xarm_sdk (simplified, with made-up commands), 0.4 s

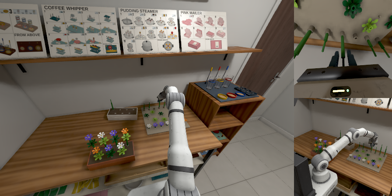R 852 -198 121, 48 13 -87, -28 96 -1, 26. Base. Camera 10 131 765, 81 -18 -56, -21 -98 0
arm.set_servo_cartesian([851.8, -197.8, 120.9, -179.2, 29.7, -163.3])
arm.set_gripper_position(203)
base.move(0.0, 0.0, 0.0)

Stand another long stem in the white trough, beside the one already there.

arm.set_servo_cartesian([852.0, -197.7, 120.3, -179.7, 30.0, -163.6])
arm.set_gripper_position(2)
base.move(0.2, 0.0, 0.0)
